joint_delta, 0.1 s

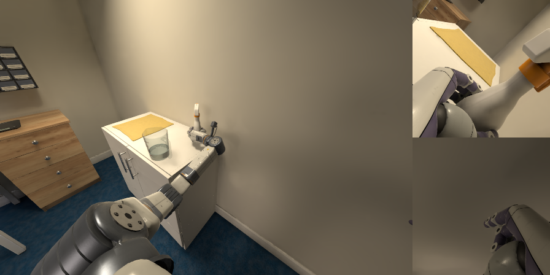R joints 38 52 -28 99 83 -50 65, 621 -210 881, 8 91 -40, 94 -20 -27, 71, tips 15 -12 123, 15 104 124, 6 43 74, -10 40 66, -21 39 60. L joints 31 30 -5 79 -51 -83 153, 615 619 881, 71 69 -15, 69 -72 -3, 46, tips 16 -20 125, 21 -80 125, 4 -81 125, -12 -81 122, -28 -79 109. Torso joints 544. Base. Head 44 32. Camera 115 63 1278, 61 59 -52, 70 -72 0

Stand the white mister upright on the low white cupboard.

R500500500500500500500499t500500500i500502499m500500500r500500500l500500499 L499500500501500500500506t500503500i500496500m500496500r500495500l500495500 B500500500 E499500
